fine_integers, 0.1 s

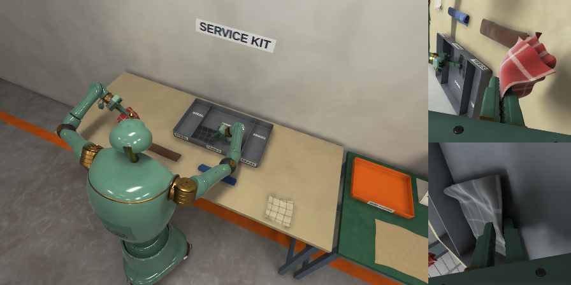R 649 -189 27, -2 71 -70, -3 -70 -71, 13. L 461 313 204, 0 -76 -65, 0 65 -76, 4. Base. Camera -357 -481 1287, 60 17 -78, 35 -93 7
64945,-18932,2689,-23469,244,315,1307,46103,31303,20410,-64,-28539,13091,390,0,0,0

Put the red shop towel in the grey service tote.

64989,-18693,2934,-23588,265,360,2407,46088,31305,20416,-66,-28548,13071,20,0,-21,-1
